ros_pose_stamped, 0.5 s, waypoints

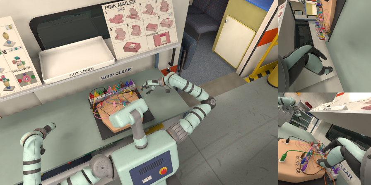R 473 -190 179, 8 55 -83, 60 64 48, 17, tips 12 19 104, 13 60 105, 5 37 62. L 475 428 180, 62 28 -73, -41 91 0, 16, tips 13 -19 105, 13 -59 105, 5 -36 62. Base. Camera -221 177 1096, 58 -27 -76, -44 -90 -2
right_pose: {position: {x: 0.4733, y: -0.1898, z: 0.1790}, orientation: {x: -0.314, y: -0.904, z: -0.286, w: 0.053}}
right_gripper: {position: 0.0166}
right_thumb: {thumb_x: 0.0124, thumb_y: 0.0190, thumb_z: 0.1043}
right_index: {index_x: 0.0127, index_y: 0.0596, index_z: 0.1055}
right_middle: {middle_x: 0.0054, middle_y: 0.0368, middle_z: 0.0621}
left_pose: {position: {x: 0.4751, y: 0.4276, z: 0.1796}, orientation: {x: -0.195, y: 0.909, z: 0.078, w: 0.359}}
left_gripper: {position: 0.0165}
left_thumb: {thumb_x: 0.0131, thumb_y: -0.0188, thumb_z: 0.1045}
left_index: {index_x: 0.0130, index_y: -0.0594, index_z: 0.1053}
left_middle: {middle_x: 0.0054, middle_y: -0.0364, middle_z: 0.0624}
base: {forward: 0.0000, left: 0.0000, turn_left: 0.000}

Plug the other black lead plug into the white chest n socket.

right_pose: {position: {x: 0.4854, y: -0.3203, z: 0.1778}, orientation: {x: -0.529, y: -0.773, z: -0.313, w: 0.160}}
right_thumb: {thumb_x: 0.0124, thumb_y: 0.0191, thumb_z: 0.1043}
right_index: {index_x: 0.0124, index_y: 0.0601, index_z: 0.1054}
right_middle: {middle_x: 0.0054, middle_y: 0.0369, middle_z: 0.0622}
left_pose: {position: {x: 0.4761, y: 0.4273, z: 0.1794}, orientation: {x: -0.195, y: 0.909, z: 0.079, w: 0.359}}
left_thumb: {thumb_x: 0.0131, thumb_y: -0.0184, thumb_z: 0.1047}
left_index: {index_x: 0.0129, index_y: -0.0592, index_z: 0.1054}
left_middle: {middle_x: 0.0054, middle_y: -0.0365, middle_z: 0.0617}
base: {forward: -0.0001, left: -0.0002, turn_left: 0.000}
